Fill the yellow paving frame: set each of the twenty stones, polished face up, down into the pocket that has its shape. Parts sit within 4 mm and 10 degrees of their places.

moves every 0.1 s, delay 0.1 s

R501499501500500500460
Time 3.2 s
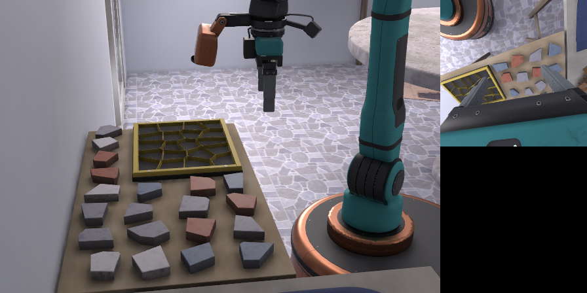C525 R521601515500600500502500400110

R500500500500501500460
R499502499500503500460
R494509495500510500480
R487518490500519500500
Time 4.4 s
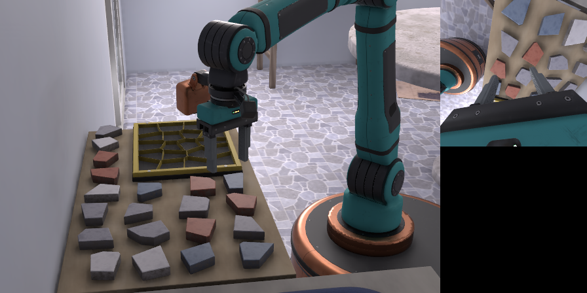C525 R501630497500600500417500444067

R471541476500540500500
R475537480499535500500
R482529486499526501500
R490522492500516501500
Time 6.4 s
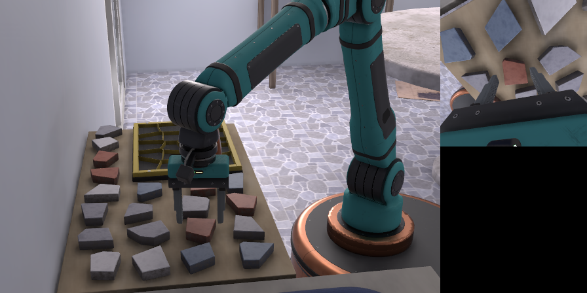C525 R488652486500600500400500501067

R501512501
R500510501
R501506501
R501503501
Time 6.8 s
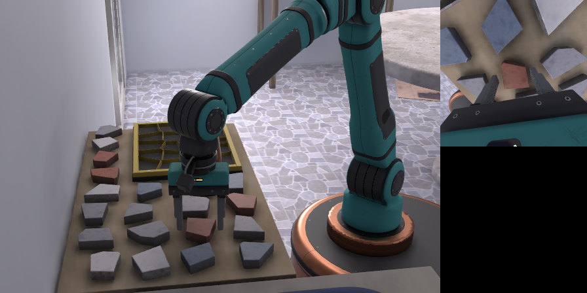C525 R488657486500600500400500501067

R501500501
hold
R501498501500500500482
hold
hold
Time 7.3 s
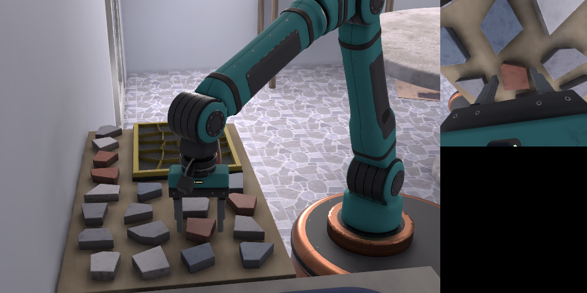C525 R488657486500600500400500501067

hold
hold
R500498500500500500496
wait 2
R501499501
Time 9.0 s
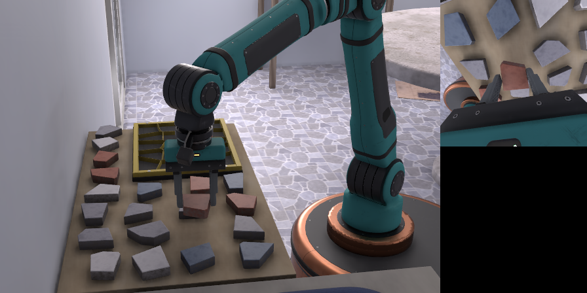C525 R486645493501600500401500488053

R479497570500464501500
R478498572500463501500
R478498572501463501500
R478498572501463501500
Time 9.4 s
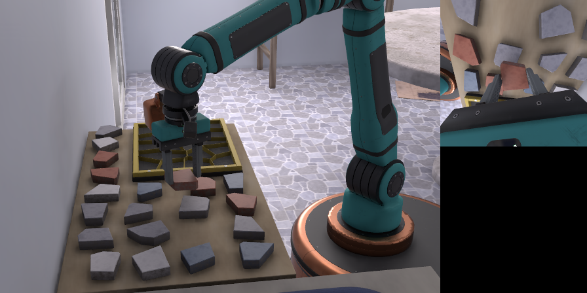C525 R479644514501600499413500451053

R479498572501463501500
R479499572500463500500
R478498572500463500500
R478499572500463501500
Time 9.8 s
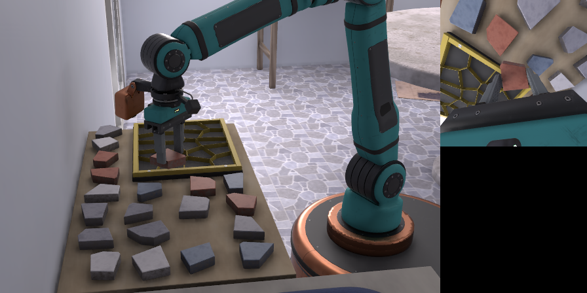C525 R470644541500600500445500416053

R478499571501463501500
R479498569501464501500
R481500562501468501500
R485502552500474501500
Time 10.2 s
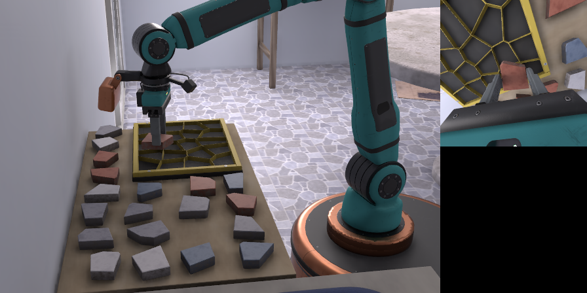C525 R461644567500600500490500400053

R490504535500482500500
R495505520500490500500
R498506508
R500505503
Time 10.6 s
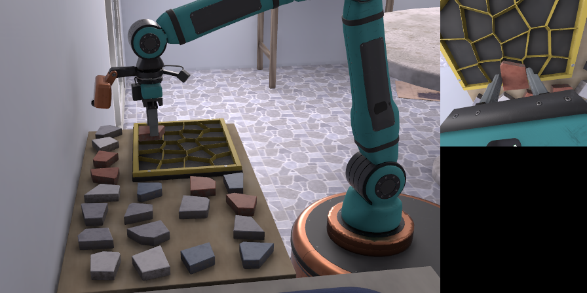C525 R456646584500600499521499402053

hold
R501500500
hold
hold
hold
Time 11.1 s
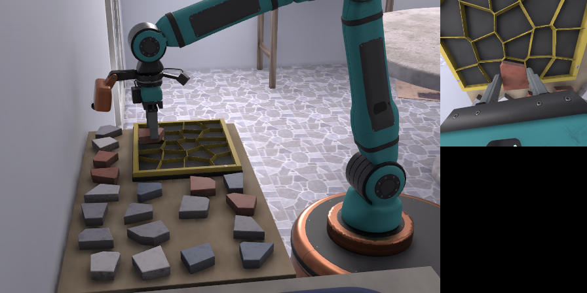C525 R455648585500600500523500403053

R500504500500499500500
R500509499
R500513499
R500512500
R501509501
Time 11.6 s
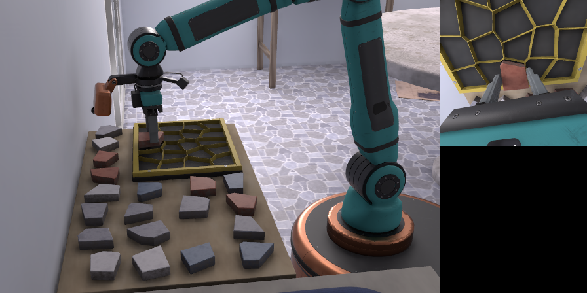C525 R455651585500600500524500403053

R501506501
hold
hold
hold
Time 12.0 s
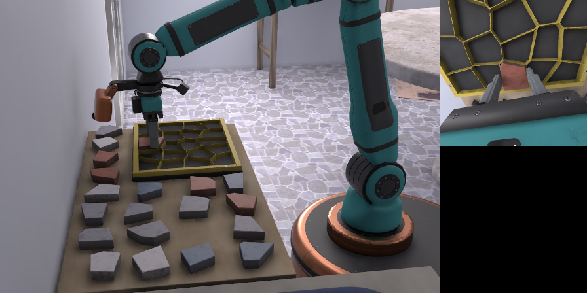C525 R455654585500600500524500403053

R501499500500500500510
R501499500500500500509
hold
hold
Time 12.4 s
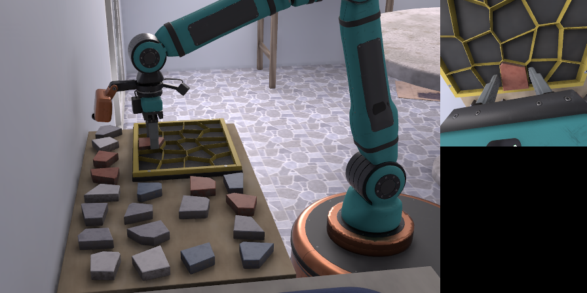C525 R455654585500600500524500403062

R501498501
R501495501
R501490500
R501486498500498501500
R501485493500494501500
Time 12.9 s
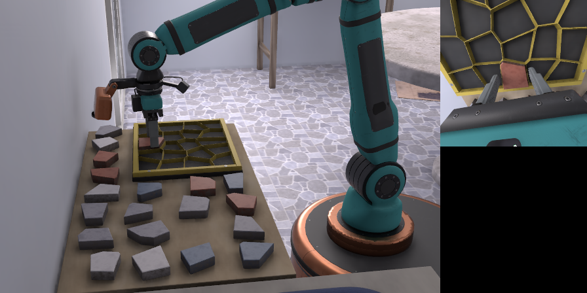C525 R455652585500600500524500403062

R502487480500485500500
R503490466500475500506
R503494452500465500500
R504497442500457500500
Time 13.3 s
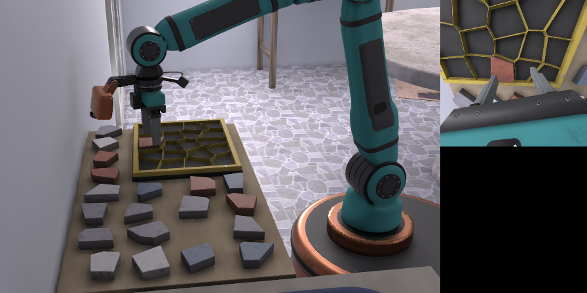C525 R456648576500600500545500411068

R504498436500453500500
R504499434499451500500
R505499435499451500500
R505500437499453499500
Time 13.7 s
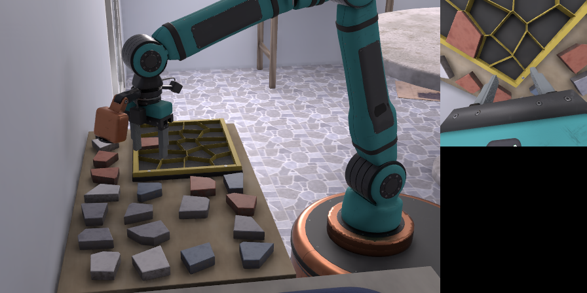C525 R457648555500600501584501445068

R505501444499458499500
R503503453499465500500
R502505469499477500500
R502507483499487500500
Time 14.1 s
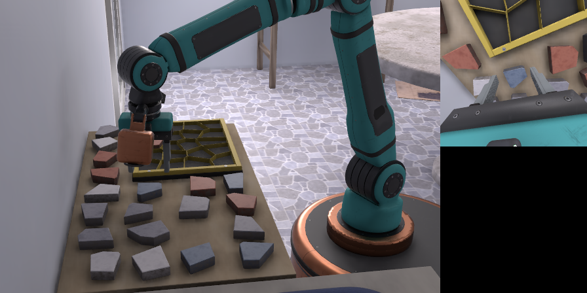C525 R459649532500600500600500502068

R501508494
R501507499
R501504501500500500500
R501501501
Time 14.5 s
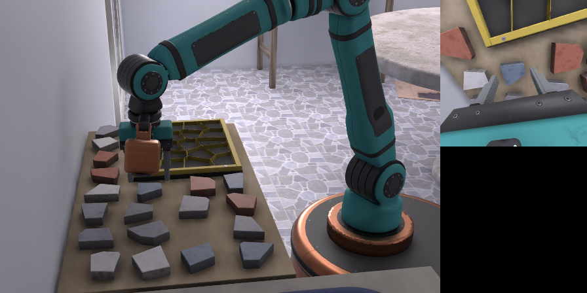C525 R459652529500600500600500510068

hold
hold
R501504501
R501509501
R501512501
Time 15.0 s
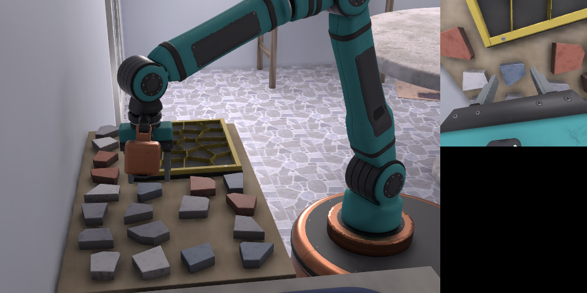C525 R459653529500600500600500510068

R501510501
R501506501
hold
hold
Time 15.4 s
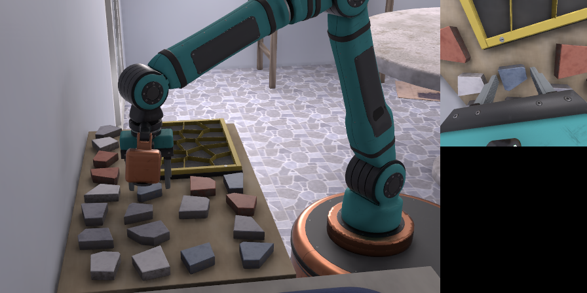C525 R459657529500600500600500510068

R500499500500500500481
hold
hold
hold
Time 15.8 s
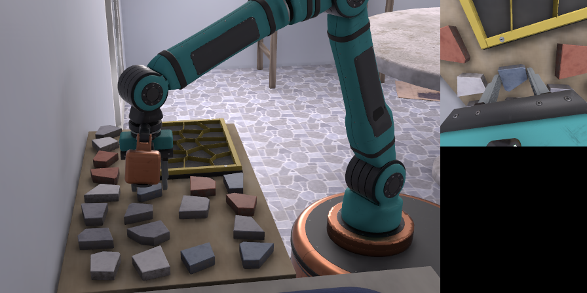C525 R459658529500600500600500510053

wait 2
R501490501
R501481502
R502471504500502500500
R504469509500506500500
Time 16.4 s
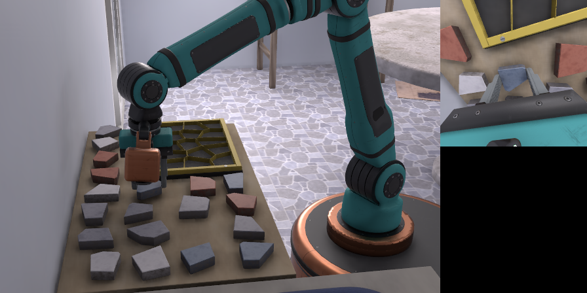C525 R459655529500600500600500510053

R508473522500515500500
R512480537499526500500
R516488552500537500500
R520493563500544500500
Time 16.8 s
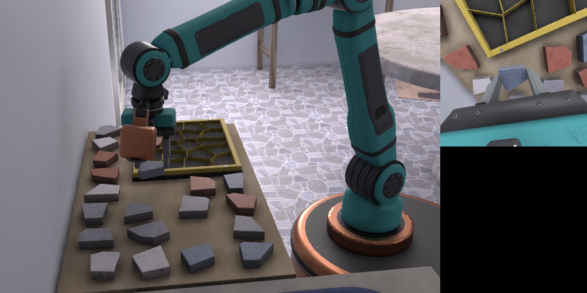C525 R461646536500600500600500492053

R522497568501548500500
R523498570501550501500
R522499570501550501500
R522499571501550500500
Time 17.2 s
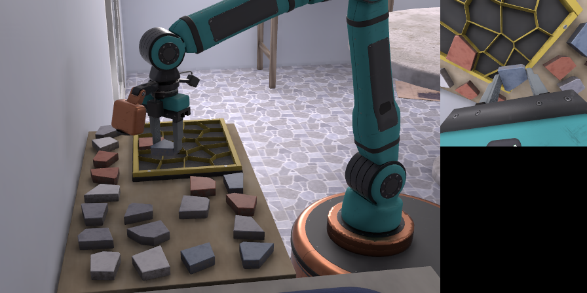C525 R468645560500600499577499437053

R522499571500550500500
R521499569501548500500
R519500561501543500500
R516502550501536500500
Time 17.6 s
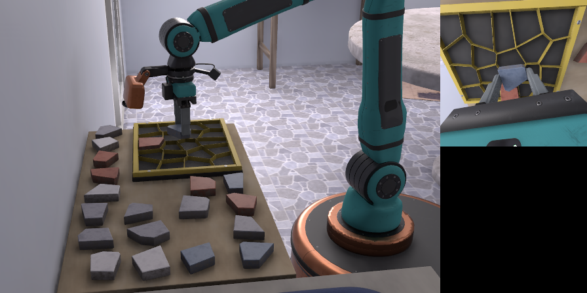C525 R475645586500600499524499403053

R511505534501524500500
R507506519501513500500
R503506508501505500500
R501505503
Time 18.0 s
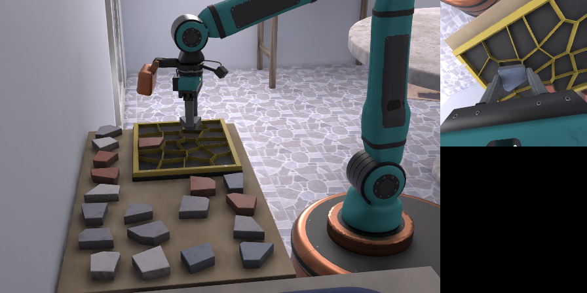C525 R480647601500600499488499401053

hold
R501501500
hold
hold
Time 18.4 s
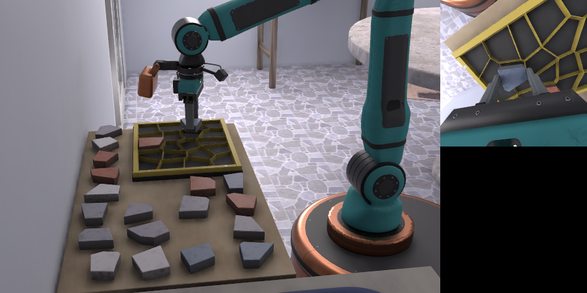C525 R480648601500600500487500401053

hold
hold
hold
R500499500
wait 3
R501504500
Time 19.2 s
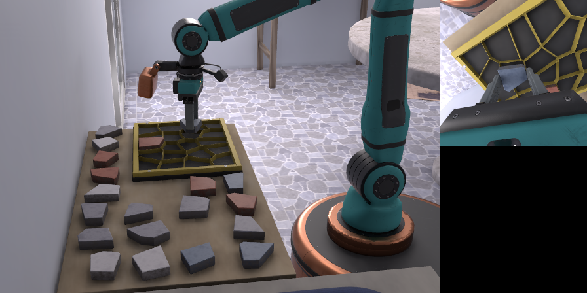C525 R480649601500600500487500401053

R501509500
R501513500
R501512500
R501509500
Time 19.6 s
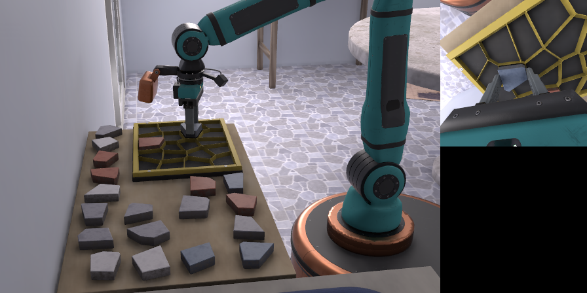C525 R480653601500600500487500401053

R501505500
hold
hold
hold
R501499500500500500510
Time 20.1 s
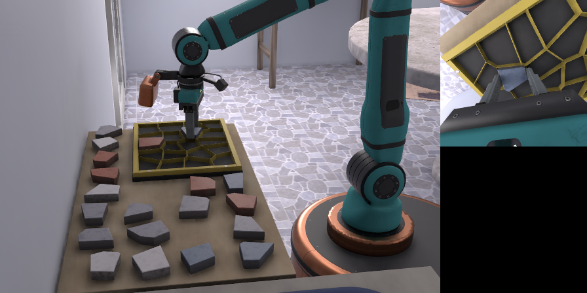C525 R480655601500600500487500401053

R501499500500500500509
hold
hold
R501497501
R501493501
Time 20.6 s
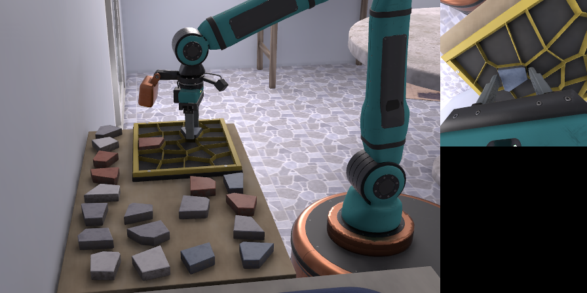C525 R480655601500600500487500401062

R500488499500501500500
R500484495
R499485485500503500500
R498488471500506500500
